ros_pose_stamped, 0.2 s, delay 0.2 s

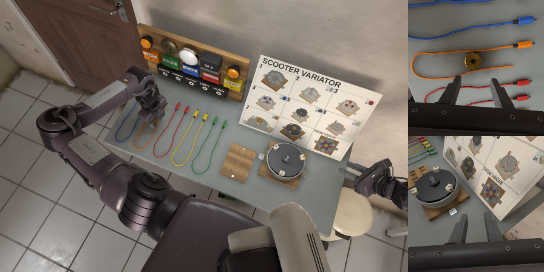R 540 -206 117, 32 68 -66, 91 -42 0, 29. L 396 494 53, 5 3 -100, 99 -10 5, 52. Base. Camera 28 48 1093, 35 22 -91, 50 -86 -1
right_pose: {position: {x: 0.5405, y: -0.2064, z: 0.1169}, orientation: {x: -0.767, y: -0.491, z: -0.349, w: 0.223}}
right_gripper: {position: 0.0293}
left_pose: {position: {x: 0.3962, y: 0.4944, z: 0.0531}, orientation: {x: 0.741, y: 0.671, z: 0.029, w: 0.005}}
left_gripper: {position: 0.0523}
base: {forward: 0.0000, left: 0.0000, turn_left: 0.000}

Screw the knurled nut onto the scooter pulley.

right_pose: {position: {x: 0.5405, y: -0.2065, z: 0.1168}, orientation: {x: -0.767, y: -0.491, z: -0.349, w: 0.223}}
left_pose: {position: {x: 0.3927, y: 0.5238, z: 0.0436}, orientation: {x: 0.653, y: 0.757, z: 0.001, w: 0.001}}
